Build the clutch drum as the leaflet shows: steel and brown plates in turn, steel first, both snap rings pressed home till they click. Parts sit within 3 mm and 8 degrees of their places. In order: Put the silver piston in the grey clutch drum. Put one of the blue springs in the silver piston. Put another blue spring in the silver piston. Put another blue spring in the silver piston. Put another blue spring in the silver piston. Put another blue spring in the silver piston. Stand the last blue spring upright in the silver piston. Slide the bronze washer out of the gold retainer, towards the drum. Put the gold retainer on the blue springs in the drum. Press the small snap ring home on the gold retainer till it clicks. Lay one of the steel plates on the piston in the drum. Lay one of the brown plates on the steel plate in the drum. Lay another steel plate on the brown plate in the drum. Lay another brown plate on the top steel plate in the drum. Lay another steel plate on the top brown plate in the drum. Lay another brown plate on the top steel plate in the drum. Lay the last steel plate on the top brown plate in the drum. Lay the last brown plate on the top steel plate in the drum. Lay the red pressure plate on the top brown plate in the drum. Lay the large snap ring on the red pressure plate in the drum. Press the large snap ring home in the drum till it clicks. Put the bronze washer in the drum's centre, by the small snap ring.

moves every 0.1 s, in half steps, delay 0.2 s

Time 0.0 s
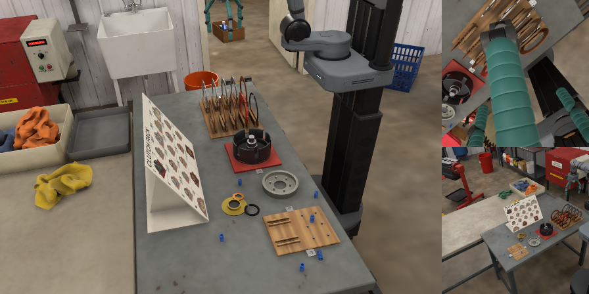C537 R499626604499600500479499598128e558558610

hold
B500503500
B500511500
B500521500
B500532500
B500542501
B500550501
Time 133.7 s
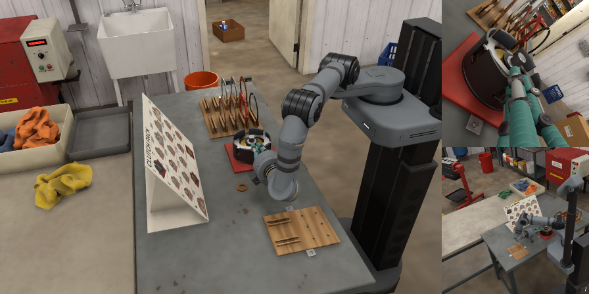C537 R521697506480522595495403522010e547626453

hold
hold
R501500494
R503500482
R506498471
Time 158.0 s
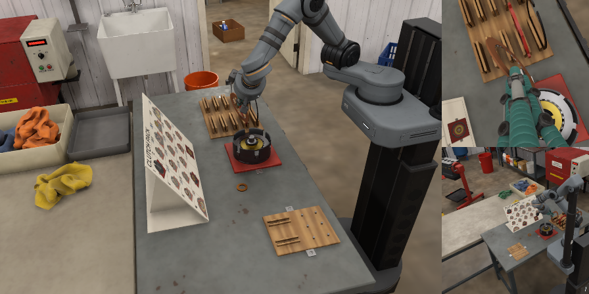C537 R511670540486574566583472549007e558575520

R522514425554454443500
R521516423554460441500
R522524419554464439500
R523532419552470441500
R518544436539480454500
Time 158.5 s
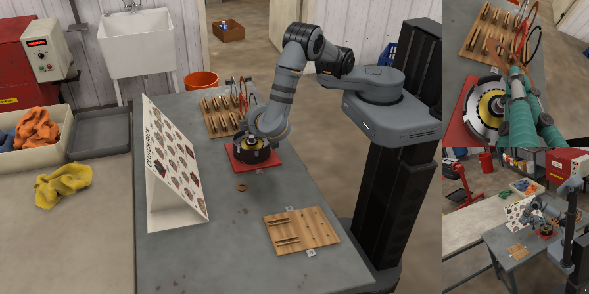C537 R517674519482542589529416545007e551592483

R512550459524490470500
R505534485511496486500
R501514496
R500502500498498500500
hold
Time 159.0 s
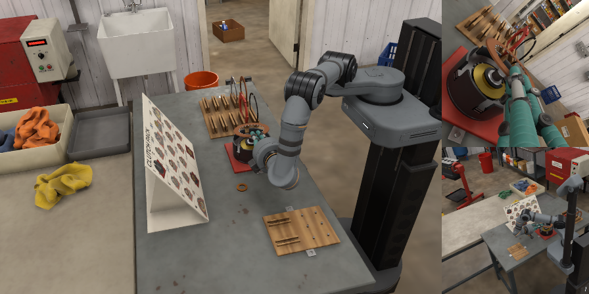C537 R521684506480522595496402522007e549615458

hold
hold
R500514498
R500528498
R500530500
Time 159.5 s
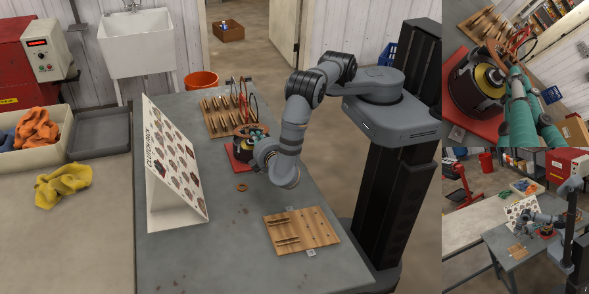C537 R521685506479523595495403522007e550615458

R500524500
R500520500
R500520500
R500522500
R500522500
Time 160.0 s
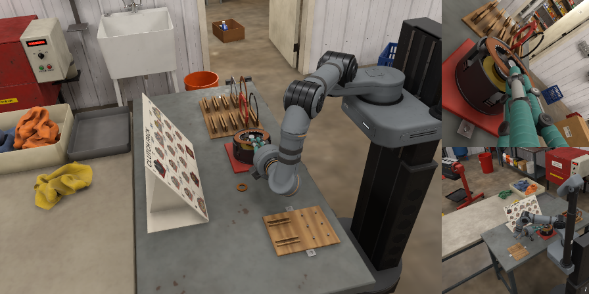C537 R521692506479523595495403522007e549621456

R500512500
hold
R500500500
hold
R500500500500500500521
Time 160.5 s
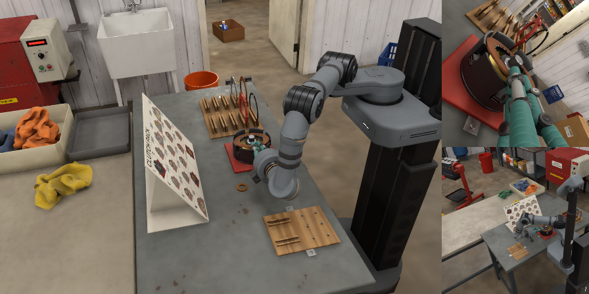C537 R521695506479523595495403522007e549624456

hold
hold
hold
hold
hold
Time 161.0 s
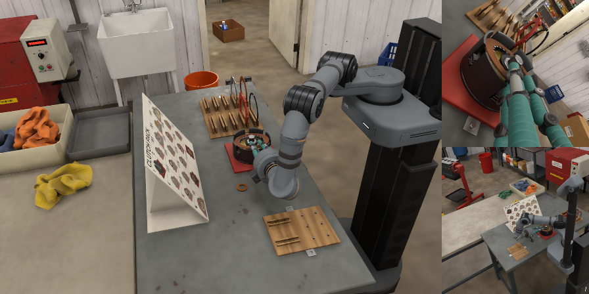C537 R521695506479523595495403523024e549624456

R500500498
R502500488
R504500476
R506498467
R507490465
R505460474495502505500
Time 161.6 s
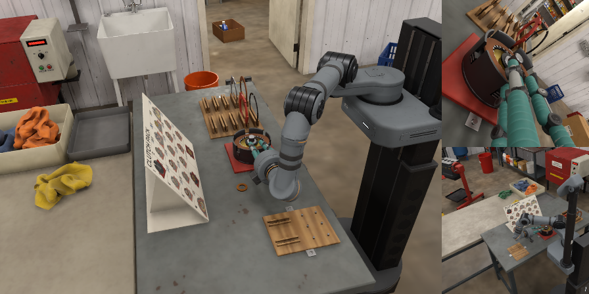C537 R521695504479523595495403523029e549625454

R502430498490504510500
R496420542482506519500e504402564
R491428580476510528500
R486444605471516535500
R485460613468520539500
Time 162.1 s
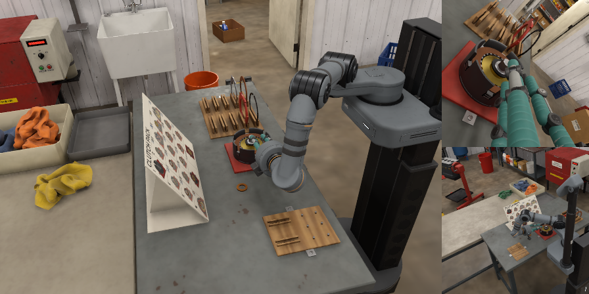C537 R522683502479529593504405530029e552610458

R485472613468522541500
R484480615466526540500
R484484617464530540500
R484488617462532540500
R484490617462534540500
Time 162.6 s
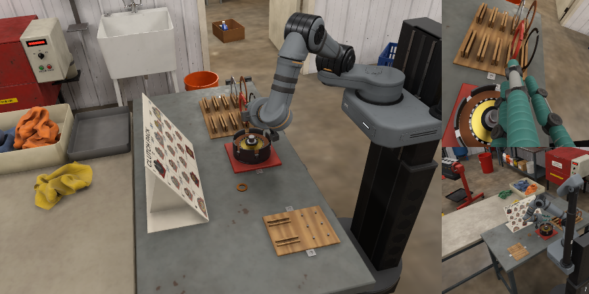C537 R518672532482550585543427553029e553586494

R484492617462536538500
R484494615463538534500
R484498617466538530500
R482500617469538527500
R482502617471536525500
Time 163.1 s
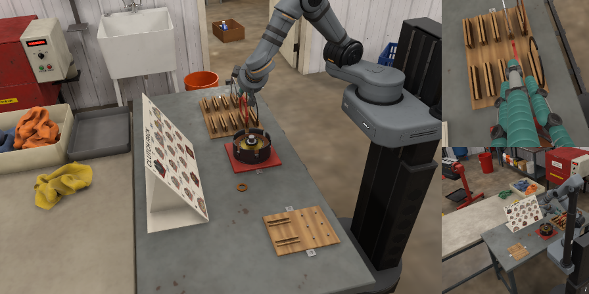C537 R513669564486572568580469550029e561573531

R480508614474532521500
R482514608479528516500
R486526587488518510500
R488532561495508505500e490528541
R494522531498502502500
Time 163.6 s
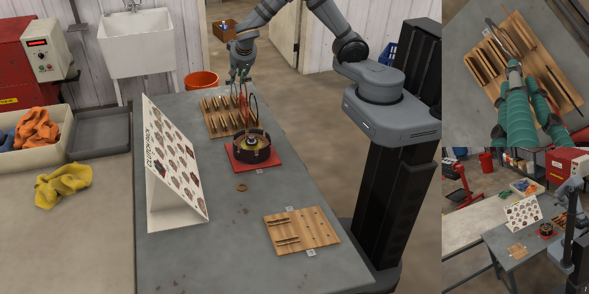C537 R508671596489585551597498525029e564573556

R498508510
hold
hold
hold
R499516508
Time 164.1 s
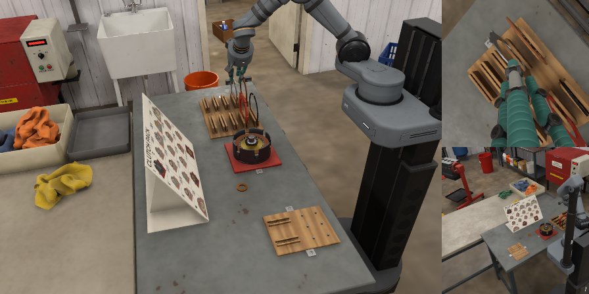C537 R507675605489587549598501521029e562577562

R499532518
R496538522
R496534520
R497526516
R498518510
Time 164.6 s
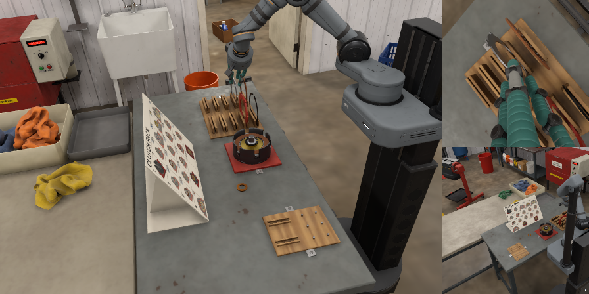C537 R506681608489587549598500521029e560580564

R499510504
R500504502
hold
R500500500500500500472
hold
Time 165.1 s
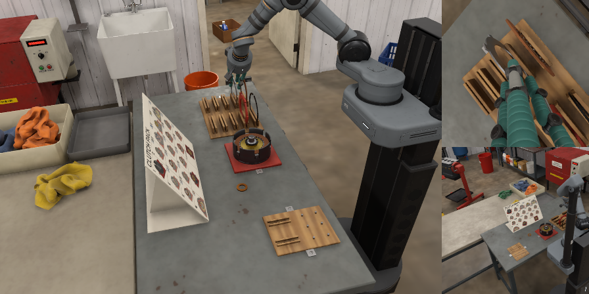C537 R506685611489587549598501521029e558583566

hold
hold
hold
hold
hold
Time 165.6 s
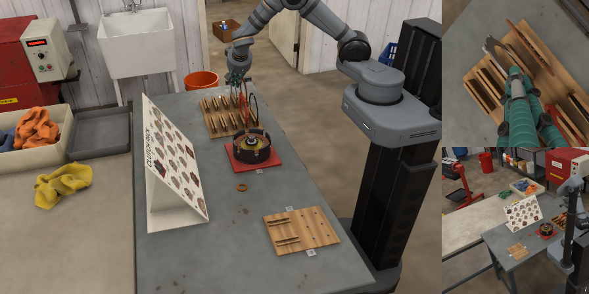C537 R506685611489587549598501521008e558583566

hold
hold
hold
hold
hold
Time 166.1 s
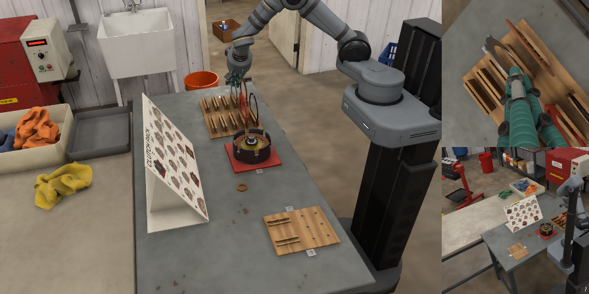C537 R506685611489587549598500521007e558583566

R500488500
R500472500
R500452500
R500430498502498500500
R500404492507494497500
R502390480512486492500
